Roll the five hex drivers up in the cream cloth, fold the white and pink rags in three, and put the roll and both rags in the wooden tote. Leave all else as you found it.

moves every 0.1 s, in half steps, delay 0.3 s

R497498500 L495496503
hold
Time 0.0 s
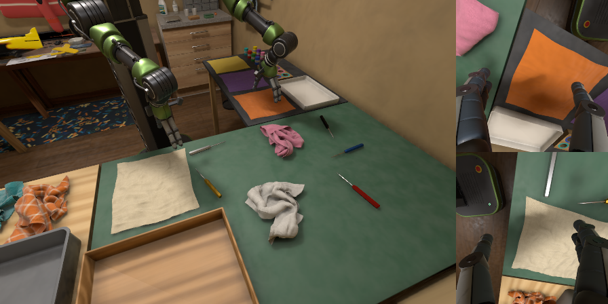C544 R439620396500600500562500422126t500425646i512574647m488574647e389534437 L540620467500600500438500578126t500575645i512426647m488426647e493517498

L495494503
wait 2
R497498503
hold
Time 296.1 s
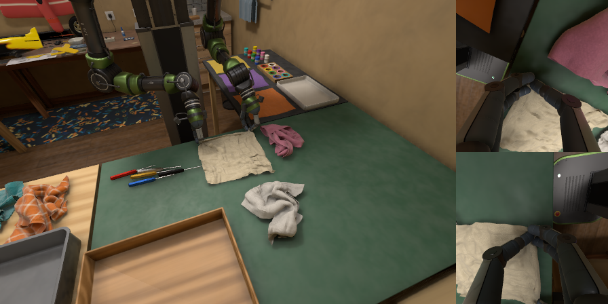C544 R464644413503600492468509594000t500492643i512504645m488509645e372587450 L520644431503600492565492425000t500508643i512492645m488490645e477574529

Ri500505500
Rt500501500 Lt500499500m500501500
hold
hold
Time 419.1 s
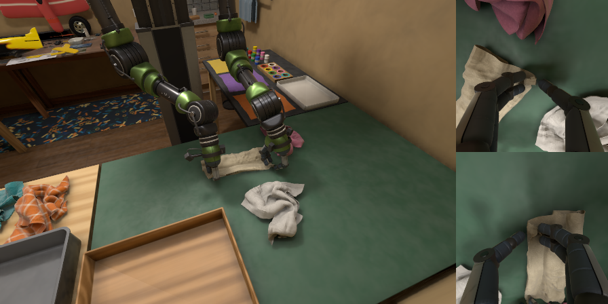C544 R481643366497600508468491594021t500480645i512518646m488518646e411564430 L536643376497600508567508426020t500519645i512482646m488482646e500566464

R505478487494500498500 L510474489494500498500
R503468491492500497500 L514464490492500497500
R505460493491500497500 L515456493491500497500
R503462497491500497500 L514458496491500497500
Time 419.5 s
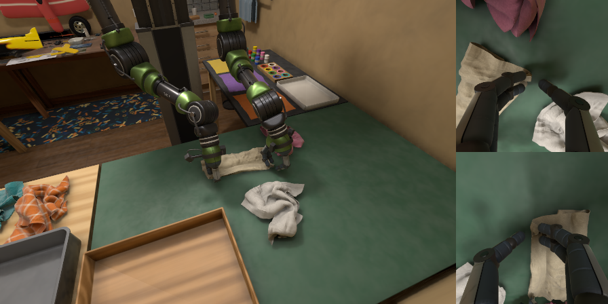C544 R482642364497600507468493595021t500480645i512518646m488518646e412564429 L537641373498600506567506426020t500519645i512482646m488482646e500566464

R503466497492500497500 L511466498492500497500
R502480501494500498500 L506478500
hold
hold
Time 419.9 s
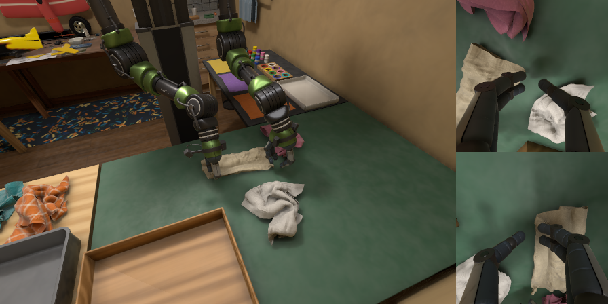C544 R483636362499600502468498595021t500480645i512518646m488518646e411564430 L540635372499600501567501425020t500519645i512482646m488482646e500566465

R498498499
hold
hold
hold
R499498508502500501500t500496500i500505500m500505500 L492498506t500505500i500495500m500496500
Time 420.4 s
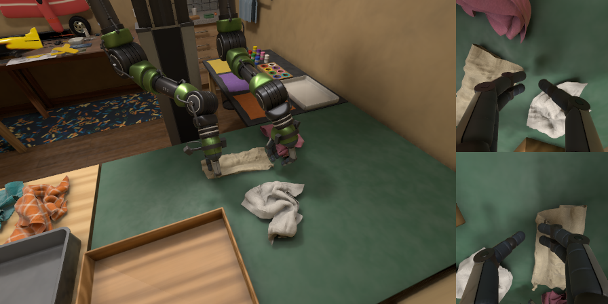C544 R483634362500600500468500595021t500480645i512518646m488518646e410565431 L540633372500600500567500425020t500519645i512482646m488482646e500567466

R499498515506498502500t500487500i500514500m500513500 L483498511504502501500t500513500i500487500m500487500
R500496523510496501500t500480500i500521500m500521500 L472498520508504503500t500521500i500479500m500479500
R500496530512496502500t500475500i500526500m500525500 L464496525511506504500t500525500i500474500m500474500
R498496535514494503500t500479500i500521500m500521500 L458496530513506505500t500521500i500478500m500478500
R498496537514494503500 L455498531513506505500
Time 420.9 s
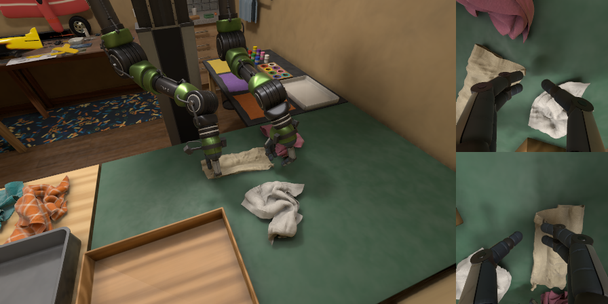C544 R483634363499600502468498595036t500473645i512526647m488526647e410565431 L539633373499600501566501425035t500527646i512475647m488475647e500567466

R498496537513494505500 L455498533515506505500
R499496538513496505500 L455498533514506507500
R500496536513496505500 L455496531514506507500
R500496536516496503500i500501500m500501500 L453496530513506507500
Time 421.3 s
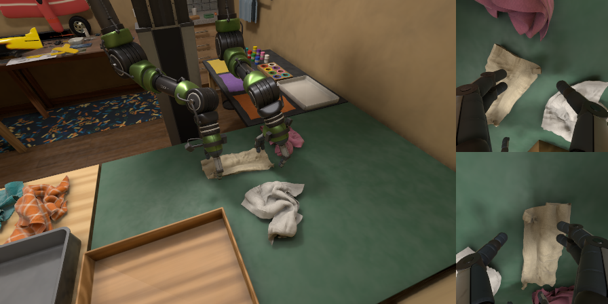C544 R483634368497600509465491593082t500450646i512549647m488549647e410565432 L532633377497600508564508423083t500550646i512451647m488451647e498567468

R498496535516494503500 L453498530513506505500
R498496535516494503500 L453498532513506505500
R498496537514494503500 L455498533515506505500
R500498536514496503500 L455498531514506507500
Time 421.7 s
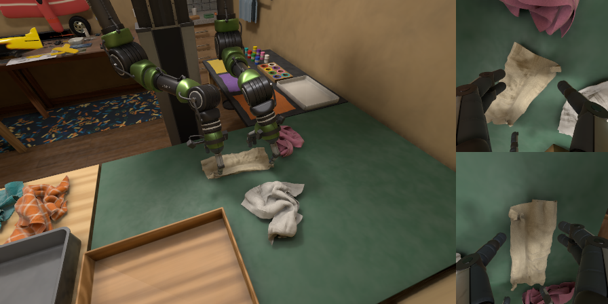C544 R483633375495598517463482591084t500449646i512550647m488550647e410565432 L525633383494598516561517422085t500551646i512450647m488450647e497567471

R499504534511496504500 L461504527513506507500
R500512525509496503500 L469512521509504505500
R499524516 L480524514506502502500
R499532508 L490532509
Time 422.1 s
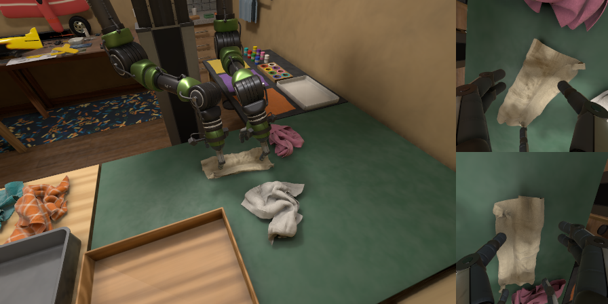C544 R483633380492597524461475588084t500449646i512550647m488550647e410565432 L518633388492597524557525422085t500551646i512450647m488450647e496568472

R499536504 L497536503
R497532501 L500532500
R498524499 L500524500
R499516497 L501516498
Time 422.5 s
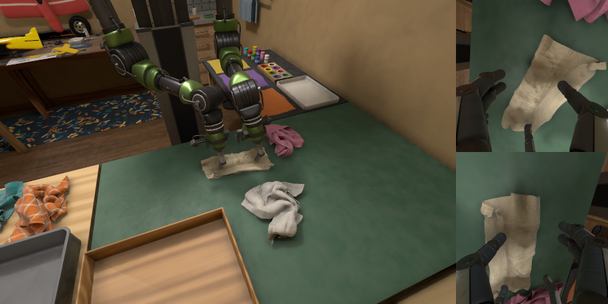C544 R483637383490596528460471587084t500449646i512550647m488550647e411565432 L515637390491596528556528422085t500551646i512450647m488450647e496568473

R500508494 L500508494
R502504488 L502504488
R504504482 L505500480
R503502478 L507498475
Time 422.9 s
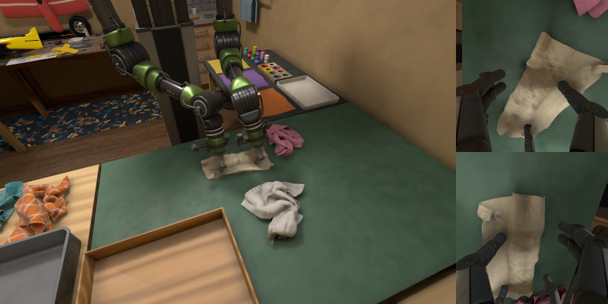C544 R483641383491596527460471587084t500449646i512550647m488550647e412564431 L515641390491596528556528422085t500551646i512450647m488450647e496568472

R505502474t500496500 L507498473
R505502474 L507500473
R505502474t500495500 L505498472
R505502474 L505498474
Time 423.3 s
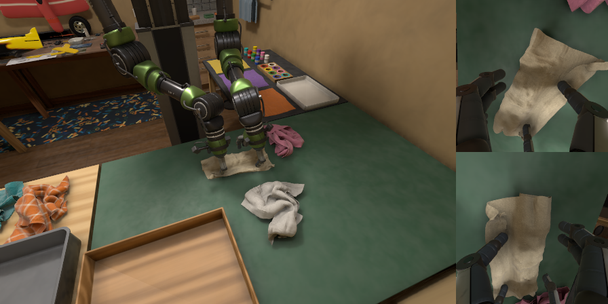C544 R484641380491596527460472587082t500451646i512550647m488550647e414564430 L516641387491596528556528422085t500551646i512450647m488450647e496567469

R505502474502500501500t500494500 L505498472
R505502474 L507500473
R505502474t500493500 L507498473
R505502474t500493499 L507498473
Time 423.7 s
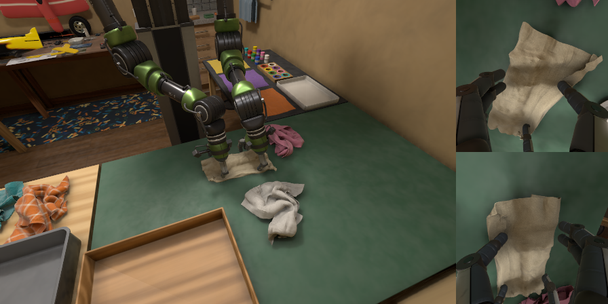C544 R485641375491596527460472587082t500451646i512550647m488550647e416562427 L517641382491596528556528422085t500551646i512450647m488450647e497566464

R505504474 L505498474
R505502474 L505496472
R503494478 L506490477
R502482482t500494500 L505478480
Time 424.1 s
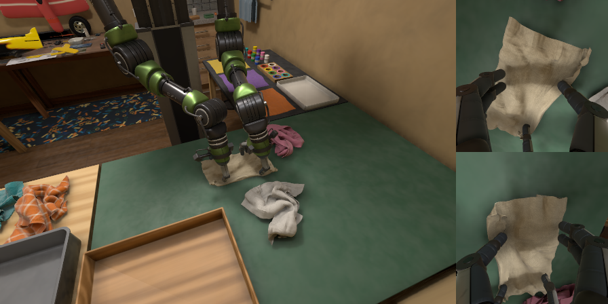C544 R486641371491596527460471587084t500449646i512550647m488550647e419561424 L518641377491596528556528422085t500551646i512450647m488450647e498565459

R503466486 L503464486
R503452492t500501500 L501452492
R501450498t500504500 L499450496
R498458499t500505500 L500458500
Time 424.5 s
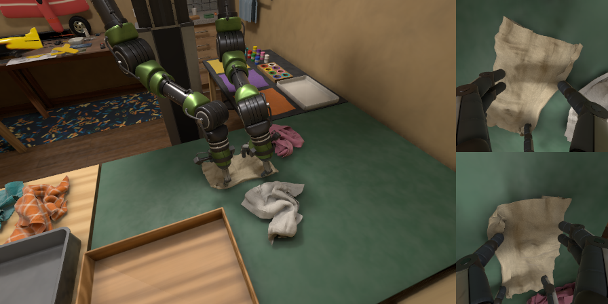C544 R487640367491596528460471587089t500444645i512550647m488550647e421559421 L519639373491596528556528422085t500551646i512450647m488450647e499564455

R498474499 L499474502
hold
hold
L498498499
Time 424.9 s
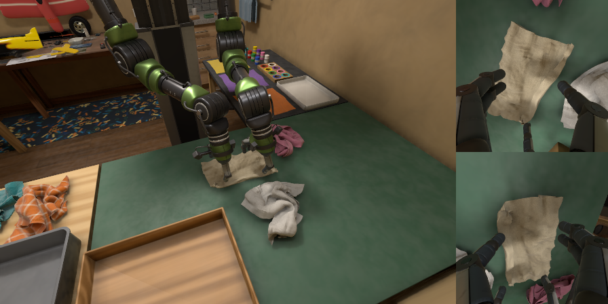C544 R488633366491596528460471587086t500447645i512550647m488550647e420559421 L520632372491596528556528422085t500551646i512450647m488450647e499564455

hold
hold
R499498502498500499500t500509500i500492500m500492500 L499500502498500499500t500492500i500508500m500508500
R500500500496500499500t500513500i500488500m500488500 L499500502496500499500t500488500i500512500m500512500
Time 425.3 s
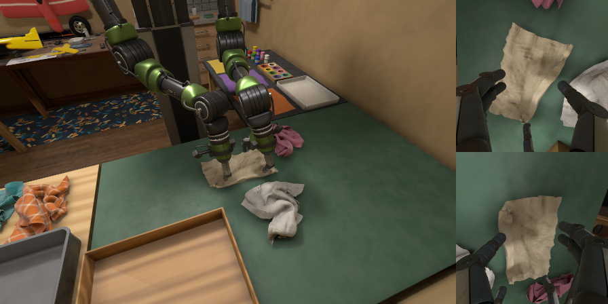C544 R488632366491596528460471587085t500448645i512550647m488550647e420559421 L520631372491596528556528422085t500551646i512450647m488450647e499564455

R501504498492500497500t500513500i500488500m500488500 L499504502492500497500t500489500i500512500m500512500
R501506498491500497500t500512500i500488500m500488500 L499504502491500497500t500488500i500512500m500512500
R501506498489500496500t500512500i500488500m500488500 L499506502491502497500t500488500i500512500m500512500
R501506498489500496500t500512500i500488500m500488500 L499506502489502496500t500488500i500512500m500512500
R501506498489500496500t500512500i500488500m500488500 L500506500489502496500t500488500i500512500m500512500
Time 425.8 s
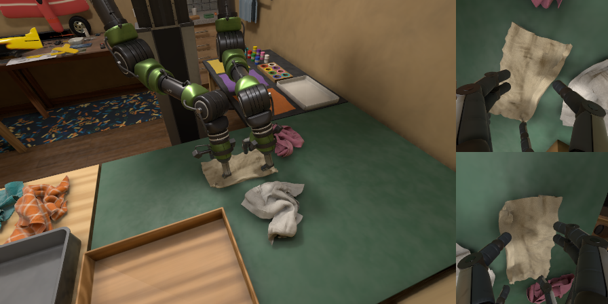C544 R488632366491596526460472587064t500459645i512540647m488541647e420560422 L520631372491596526556526421065t500542646i512459647m488459647e499564456

R501506498489500496500t500512500i500487500m500487500 L501506503489500496500t500487500i500512500m500512500
R501506498489500496500t500512500i500487500m500487500 L502506501489500496500t500487500i500512500m500512500
R501506496489500496500t500504499i500496499m500496499 L502506501489500496500t500496499i500503499m500503499
R501506496489500496500t500512496i500490497m500490497 L499506502489500496500t500488495i500510497m500510497
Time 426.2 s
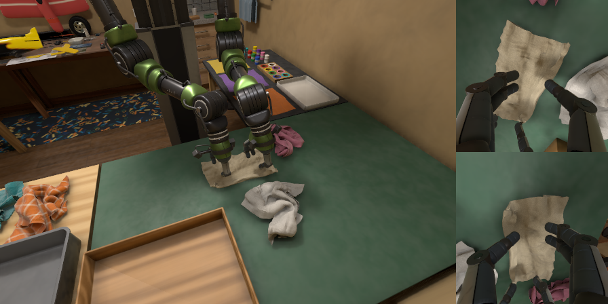C544 R488633365493598520459479589037t500473645i512527647m488527647e419561423 L520633372493598520556521420038t500528646i512473647m488473647e498565459

R501508496489500496500t500502499i500497499m500497499 L499506502489500496500t500497499i500502499m500502499
R501508498489500496500t500511496i500490497m500490497 L499506502489502496500t500489496i500509498m500509498
R501506498489500496500t500497502i500501501m500501501 L500506500489502496500t500484493i500513495m500513495
R501506498489500496500t500503499i500497499m500497499 L499508502489500496500t500502501i500499501m500499501
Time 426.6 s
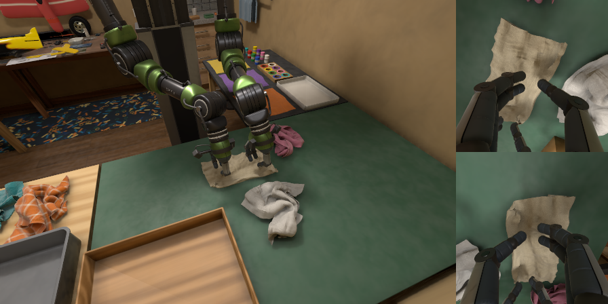C544 R489635364495599514459485590015t500484644i512516646m488516646e417561425 L520634372495599514556514419017t500516645i512483646m488482646e498566463

R501506496489500496500t500494503i500504502m500504502 L500506500489500496500t500498500i500503500m500503500
R501508498489500496500t500503499i500497499m500497499 L500506500489500496500t500512506i500493504m500494504
R501508498491500497500t500508497i500493498m500493498 L501506503489502496500i500496502m500496502
R501510498491500497500t500498501i500502501m500502501 L501510503491500497500t500507503
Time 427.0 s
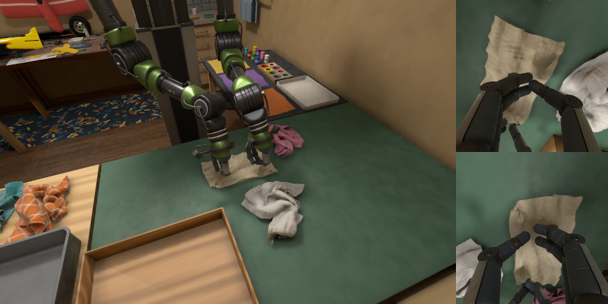C544 R489636363497600508459492591006t500488643i512512645m488512645e416562427 L521635372498600508556508417000t500504640i512493643m488492643e497567466

R501510498492500497500 L499512502492500497500
R500514500t500493503 L500516500
R500516500 L499518502
R498520499 L499520502
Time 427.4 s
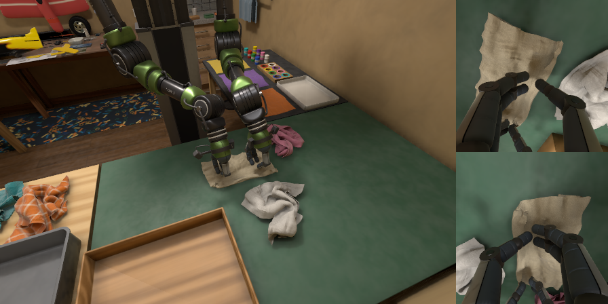C544 R490637363499600502459498591000t500492642i512508644m488508644e415563428 L521637371500600502556502417011t500514645i512487646m488487646e496567469

R498520499 L499520502
R497518501 L497518501
R499516504 L497518501
R499514502 L497516501
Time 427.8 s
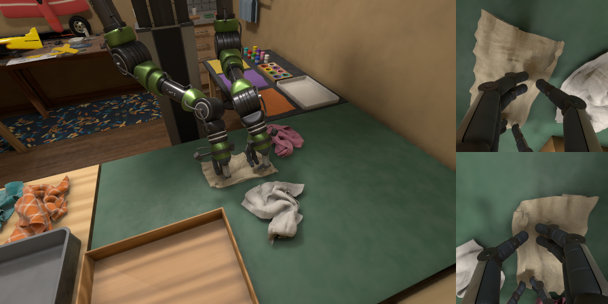C544 R490640362500600500458500591011t500485645i512514646m488514646e415563428 L521640371500600500556500417012t500515646i512486646m488486646e496567469

R499512502 L500512500
R497510501 L499510502
R497508501 L500506500
hold
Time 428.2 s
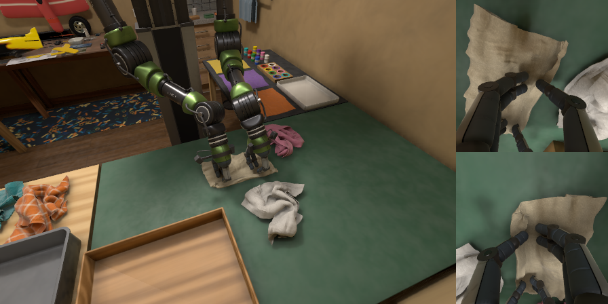C544 R490643362500600500459500591011t500485645i512514646m488514646e416563428 L521643371500600500556500417012t500515646i512486646m488486646e497567469

hold
L497500501
hold
Rt500499501
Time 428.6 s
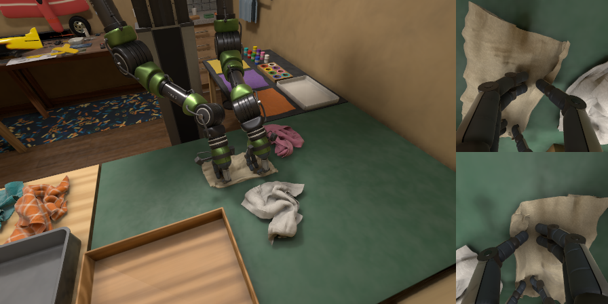C544 R490645362500600500458500591011t500486645i512514646m488514646e416562427 L521644371500600500556500417012t500515646i512486646m488486646e497567468

hold
Lt500516500
Rt500498501 Lt500523503
Lt500524502
Lt500524500
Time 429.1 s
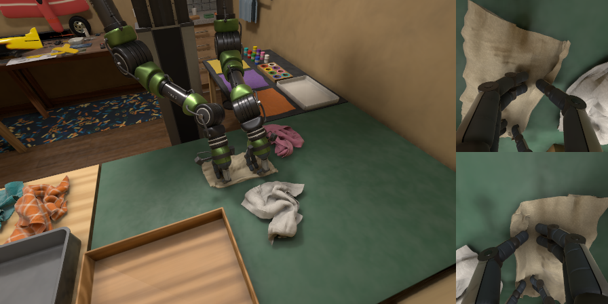C544 R490645362500600500458500591011t500486645i512514646m488514646e416562427 L521645371500600500556500417012t500515646i512486646m488486646e497567468

Lt500522498
Lt500516498
hold
Rt500497500
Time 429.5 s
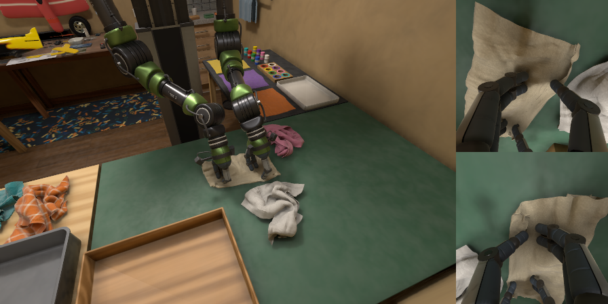C544 R490645362500600500458500591011t500485645i512514646m488514646e416562427 L521644371500600500556500417040t500543647i512486646m488486646e497567468

L499498502
Rt500497501
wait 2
Rt500483500
Rt500475503
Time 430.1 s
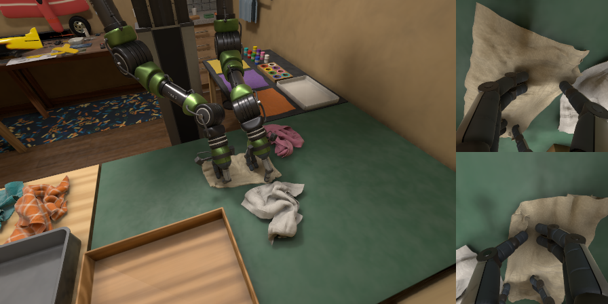C544 R490645362500600500458500591012t500485645i512514646m488514646e416562427 L521645371500600500556500417051t500554646i512486646m488486646e497567468

Rt500471504
Rt500471501
Rt500471498
Rt500474497
Rt500483498
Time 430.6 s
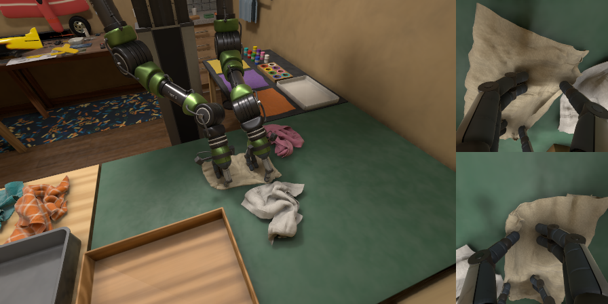C544 R490644362500600500458500591029t500467647i512514646m488514646e416562427 L521645371500600500556500417052t500555646i512486646m488486646e497567468

hold
hold
hold
hold
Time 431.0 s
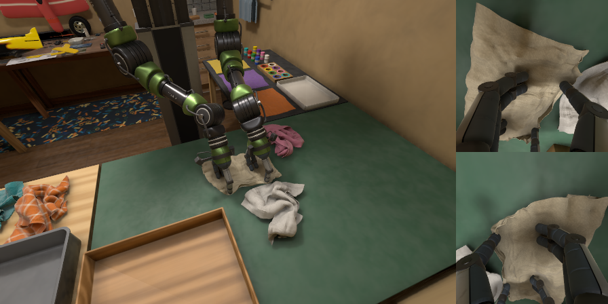C544 R490645362500600500458500591060t500437646i512514646m488514646e416562427 L521645371500600500556500417052t500555646i512486646m488486646e497567468

R499494502 L500492500
R499486502 L499482502
R499472502 L499470502
R497464501 L497462501
R497464501 L497462501
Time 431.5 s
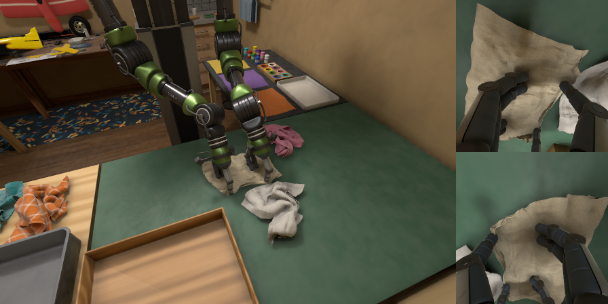C544 R490645362500600500459500591063t500434646i512514646m488514646e416562427 L521644371500600500556500417052t500555646i512486646m488486646e497567468

R497470501 L497468501
R499480502 L499480502
hold
hold
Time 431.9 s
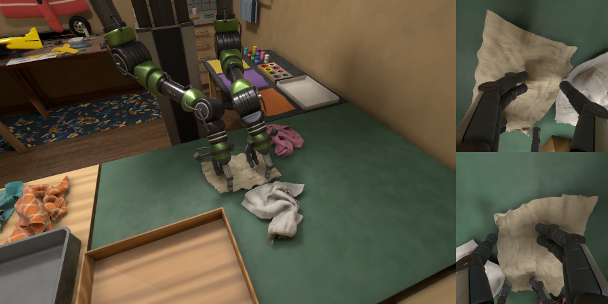C544 R490640362500600500459500591063t500434646i512514646m488514646e415563428 L521639371500600500556500417052t500555646i512486646m488486646e496567470

hold
R492496506500502500500t500504500i500519501m500518501 L502496511500502500500t500484500i500481501m500482501
R482492510500504500500t500512500i500524500m500524500 L509494522i500476500m500476500
R468490519500508500500t500512500 L518490540500506500500
R459486526500510500500t500511500 L523486550500506500500
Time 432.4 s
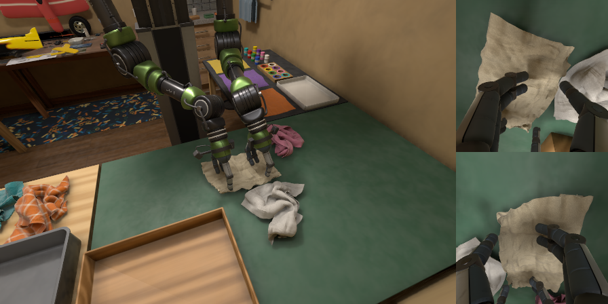C544 R490638362500600500458500591063t500434646i512514646m488514646e414563429 L521637371500600500556500417052t500555646i512486646m488486646e496567470

R453484530500512500500t500512500 L528484559500508500500
R452484534500512500500t500512500i500502500 L528484560500508500500
R455490533500510500500t500511500 L526488558
R457496532500508500500t500502500i500498500m500497500 L521494554500506500500
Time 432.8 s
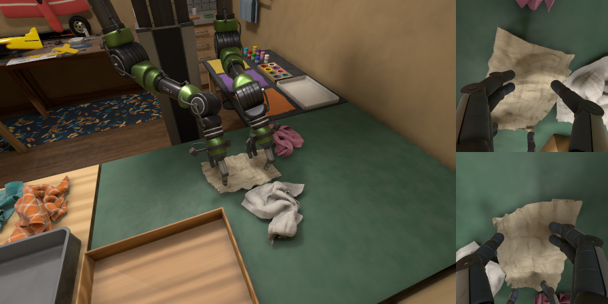C544 R486636365500600500462500592073t500446646i512536647m488536647e411565431 L524636376500600500554500416059t500540646i512464647m488464647e496568475

R464502530t500509499i500491499m500491499 L513502547
R469508529t500502500i500499500m500499500 L508508543
R476510527t500503500i500503500m500503500 L503510535
R482510521 L502508526
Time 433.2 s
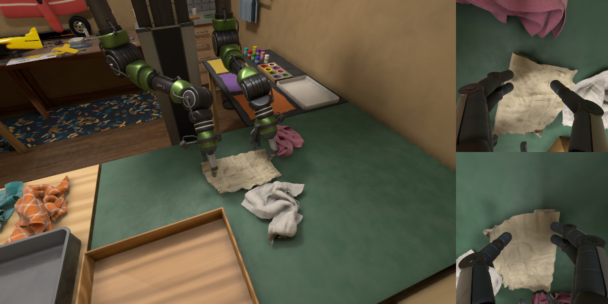C544 R479635370500600500467500595063t500458646i512538647m488538647e403567437 L528634385500600500550500414060t500539646i512462646m488462647e494568483

R488506515 L500504517
hold
L499500504
hold
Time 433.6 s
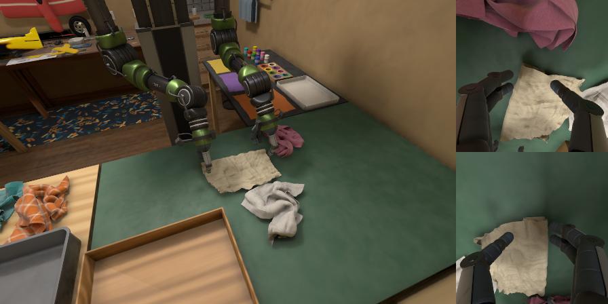C544 R474636374500600500468500595058t500461645i512537646m488537646e399568440 L529635391500600500550500413060t500539646i512462646m488462647e492568488

hold
R497504501 L498504499
R497508501 L498510499
R497516503 L499520497
R497522503 L499526497498500499500
